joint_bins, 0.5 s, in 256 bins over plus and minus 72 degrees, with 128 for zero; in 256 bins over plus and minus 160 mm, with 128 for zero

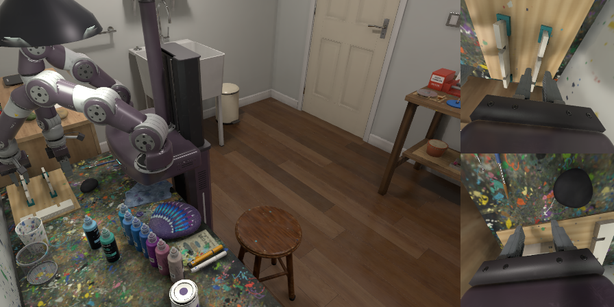R joints -4 37 0 143 62 1 -62, 314 -172 64, 0 1 -100, -6 100 1, 55. L joints -36 54 5 78 19 36 -64, 470 -157 88, 3 -25 -97, 100 9 1, 25. Torso joints 652. Base. Camera 323 1054 829, -46 -69 -56, -83 55 0

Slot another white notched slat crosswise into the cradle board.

128 128 128 128 128 128 128 149 128 128 128 128 128 129 129 68 128 128 128 128
